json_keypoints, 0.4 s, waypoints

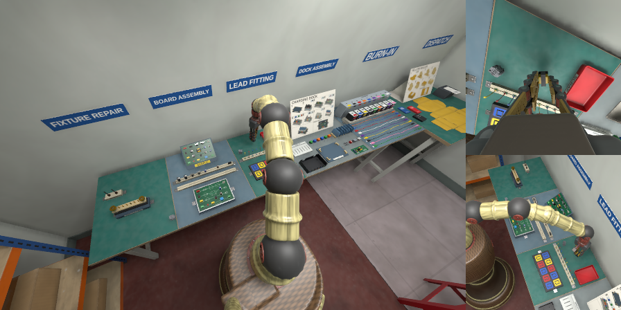R 726 -343 882, 0 -1 -100, 38 -93 0, 22. Base. Camera 50 153 1746, 55 -26 -80, -43 -90 0
{"arm": {"points": [726.2, -342.3, 1001.8, 718.3, -323.4, 881.7, 734.3, -362.5, 881.9]}, "base": [0.0, 0.0, 0.000]}

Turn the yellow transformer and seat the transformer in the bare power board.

{"arm": {"points": [684.0, -272.0, 1047.8, 673.0, -256.5, 927.9, 693.5, -288.1, 927.8]}, "base": [0.2, -0.8, 0.000]}
